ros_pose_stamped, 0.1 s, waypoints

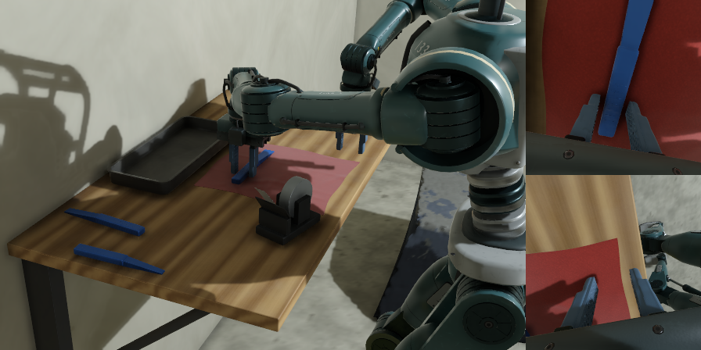R 297 -223 58, -1 0 -100, -100 1 1, 42. L 504 -76 19, -1 0 -100, -100 1 1, 34. Base. Camera -41 1168 683, 33 -83 -45, -92 -38 2
right_pose: {position: {x: 0.2971, y: -0.2225, z: 0.0575}, orientation: {x: 0.704, y: -0.710, z: -0.004, w: 0.002}}
right_gripper: {position: 0.0416}
left_pose: {position: {x: 0.5039, y: -0.0758, z: 0.0186}, orientation: {x: 0.703, y: -0.711, z: -0.002, w: 0.002}}
left_gripper: {position: 0.0341}
base: {forward: 0.0000, left: 0.0000, turn_left: 0.000}

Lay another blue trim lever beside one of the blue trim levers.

right_pose: {position: {x: 0.2975, y: -0.2224, z: 0.0574}, orientation: {x: 0.704, y: -0.710, z: -0.004, w: 0.002}}
left_pose: {position: {x: 0.5072, y: -0.0639, z: 0.0476}, orientation: {x: 0.704, y: -0.711, z: -0.001, w: 0.001}}
left_gripper: {position: 0.0418}
base: {forward: 0.0003, left: 0.0000, turn_left: 0.000}
